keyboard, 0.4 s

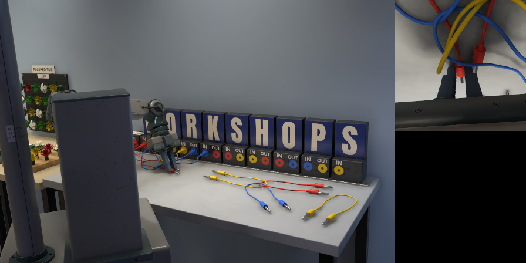R -117 473 1446, 27 89 -38, 79 2 61, 13. Base. Camera 1371, -1 23 97, 100 5 0

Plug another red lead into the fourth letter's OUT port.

> d12 r22 s10 q7 x13
